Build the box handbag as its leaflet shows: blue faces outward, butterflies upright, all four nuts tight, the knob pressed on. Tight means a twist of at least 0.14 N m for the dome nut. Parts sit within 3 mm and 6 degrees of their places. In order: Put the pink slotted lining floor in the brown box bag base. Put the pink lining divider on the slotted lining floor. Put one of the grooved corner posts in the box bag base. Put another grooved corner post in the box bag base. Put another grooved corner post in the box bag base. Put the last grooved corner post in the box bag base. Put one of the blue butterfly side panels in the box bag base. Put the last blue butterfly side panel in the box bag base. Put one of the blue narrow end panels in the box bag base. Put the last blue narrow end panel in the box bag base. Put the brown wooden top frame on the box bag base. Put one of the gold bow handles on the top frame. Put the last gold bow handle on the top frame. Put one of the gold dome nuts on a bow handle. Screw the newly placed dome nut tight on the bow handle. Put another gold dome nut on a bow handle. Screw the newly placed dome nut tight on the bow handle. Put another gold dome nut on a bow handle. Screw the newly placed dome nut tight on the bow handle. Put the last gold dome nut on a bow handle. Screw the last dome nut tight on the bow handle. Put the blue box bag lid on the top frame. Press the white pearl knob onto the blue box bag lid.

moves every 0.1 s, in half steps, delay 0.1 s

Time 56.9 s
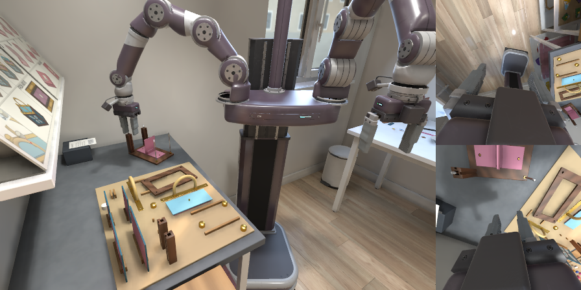C526 R412598468500600501597500475037e453483467 L604562377500600499400500499094e607462431

R564502381497472499500
R564502381497472499500
R562500382499472498500
R564500384499472498500
R562502382497472499500
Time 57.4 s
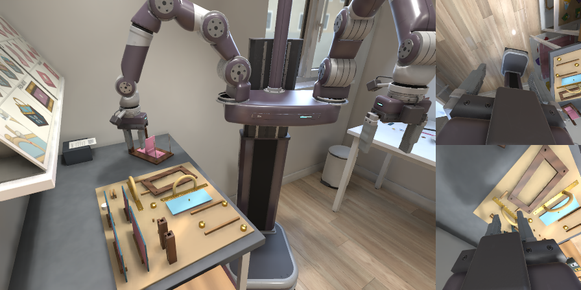C526 R428598436500600502600500501037e461480448 L604562377500600499400500499094e607462431

R565502383497472499500
R564502384499472498500
R562500382499472498500
R562500382497472499500
R564500381497472499503
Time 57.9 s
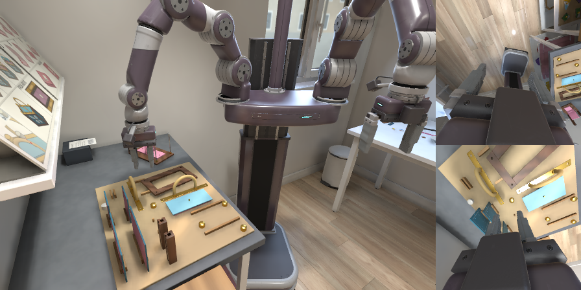C526 R444599405500600502596500527037e471481428 L604562377500600499400500499094e607462431

R564502384498472497500
R562502385496474498500
R559504392497476499500
R552510402497476499500
R540528424497482499500
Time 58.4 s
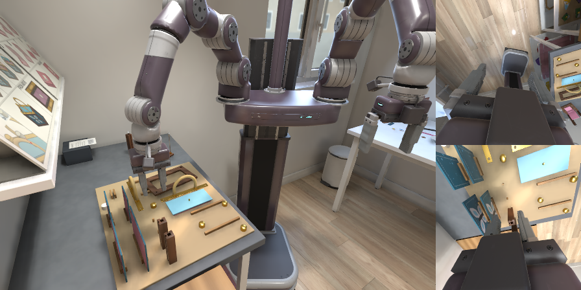C526 R459600376500600502587499549040e481488412 L604562377500600499400500499094e607462431

R529544446497488499500
R517552472499492498500
R508550487
R502532496
R503510501498500501500
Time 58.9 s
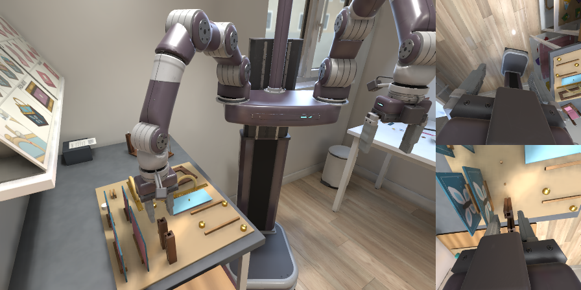C526 R463612368501600502584499554040e482499405 L604562377500600499400500499094e607462432

hold
hold
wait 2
R499498503
hold
R499498503
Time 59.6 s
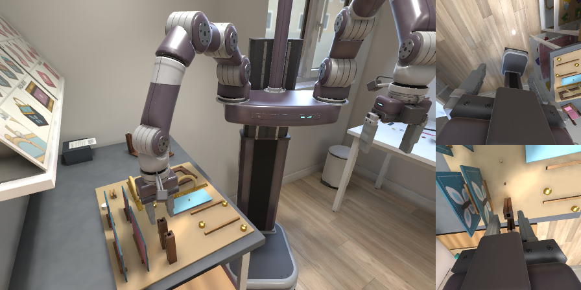C526 R463612368500600501584499554040e482498405 L604562377500600499400500499094e607462431

hold
hold
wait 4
R504520502497502499500
R504540502497506499500
R501540502
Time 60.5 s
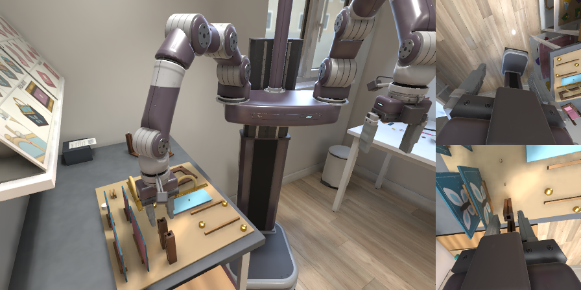C526 R464617368500600500585500552040e482502404 L604562377500600499400500499094e607462431

R501528502
hold
R501502502
hold
hold
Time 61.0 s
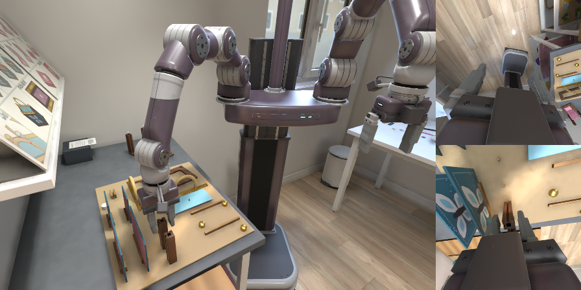C526 R463621368500600500586500552040e481505403 L604562377500600499400500499094e607462432

R501496502500500500460
hold
hold
hold
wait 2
R501472502
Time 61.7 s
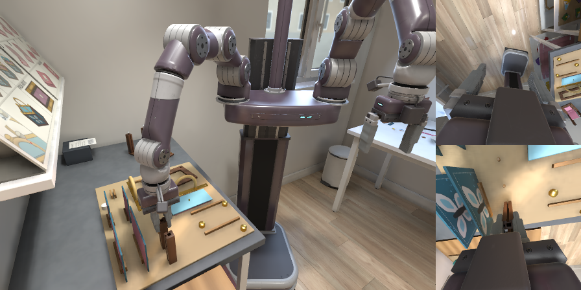C526 R463621368501600500586499552021e481505403 L604562377500600499400500499094e607462432

R502442503
R502420511
R500414522500498500500
R494424541500496500500
R491440562503494501500
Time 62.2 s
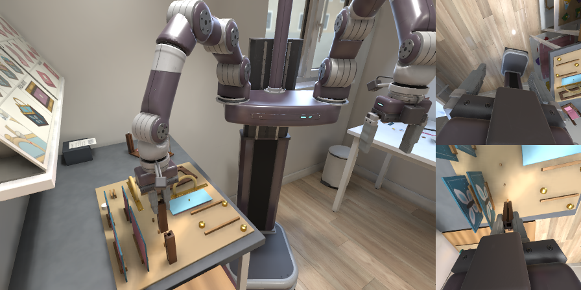C526 R463602372500600499585501553021e483489410 L604562377500600500400500499094e607462431

R488458588503492501500
R485468609502490499500
R483472621502488499500
R484474625503488501500
R483474628503488501500
